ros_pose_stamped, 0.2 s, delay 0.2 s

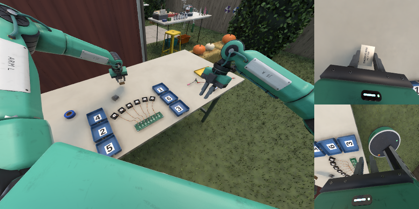R 561 -111 199, -22 19 -96, -67 -75 0, 19. L 714 462 76, 31 22 -92, 58 -82 0, 39. Camera 132 21 566, 63 17 -76, 25 -97 0
right_pose: {position: {x: 0.5606, y: -0.1113, z: 0.1987}, orientation: {x: -0.924, y: 0.352, z: 0.140, w: 0.052}}
right_gripper: {position: 0.0185}
left_pose: {position: {x: 0.7140, y: 0.4620, z: 0.0758}, orientation: {x: -0.935, y: -0.296, z: -0.186, w: 0.061}}
left_gripper: {position: 0.0388}

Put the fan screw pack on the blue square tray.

right_pose: {position: {x: 0.5602, y: -0.1114, z: 0.1989}, orientation: {x: -0.924, y: 0.352, z: 0.140, w: 0.052}}
left_pose: {position: {x: 0.6541, y: 0.4637, z: 0.1091}, orientation: {x: -0.957, y: -0.215, z: -0.190, w: 0.045}}
left_gripper: {position: 0.0292}
